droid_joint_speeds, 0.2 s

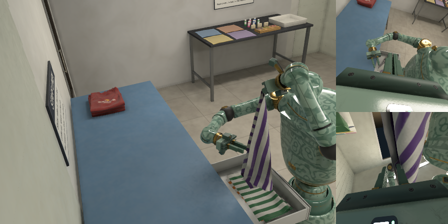R joints 81 27 -67 81 -45 82 -110, 481 20 1081, -47 88 3, -88 -46 -10, 25. L joints 132 28 -53 76 -87 114 -49, 410 58 1397, 0 -78 -62, -100 -1 0, 2. Torso joints 250. Base. Camera 1090 991 1986, -22 -83 -51, -95 31 -9

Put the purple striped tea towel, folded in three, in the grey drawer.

[0.04, 0.04, 0.04, 0.11, 0.03, -0.06, 0.12, 0.77, 0.00, 0.00, 0.00, 0.00, 0.00, 0.00, 0.00, 1.00, 0.000, 0.000, 0.000, 0.00]
